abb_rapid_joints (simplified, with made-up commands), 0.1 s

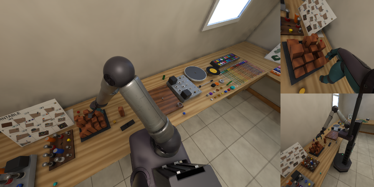R joints -38 44 9 105 13 -5 -23, 415 401 212, 0 -1 -100, 61 79 -1, 68, tips 15 6 124, 24 88 126, 7 88 126, -10 40 66, -22 39 59. Torso joints 851. Base. Camera 13 140 926, 56 -13 -82, -23 -97 0
MoveAbsJ [-38.3,43.7,9.2,105.2,13.1,-5.0,-23.2], v10, fine, tool0;
g_MoveTo 67.6;
Set_thumb [14.9,5.7,124.4];
Set_index [24.1,88.2,125.7];
Set_middle [6.6,88.2,125.6];
Set_ring [-9.6,40.2,66.2];
Set_little [-21.7,39.1,59.3];
Set_torso [850.6];
Set_base [0.0,0.0,0.0];

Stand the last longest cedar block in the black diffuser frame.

MoveAbsJ [-12.0,46.9,29.7,109.7,-4.2,-3.2,-33.3], v1500, fine, tool0;
g_MoveTo 67.5;
Set_thumb [15.0,4.9,124.6];
Set_middle [6.6,88.3,125.6];
Set_ring [-9.6,40.3,65.7];
Set_little [-21.6,39.1,59.4];
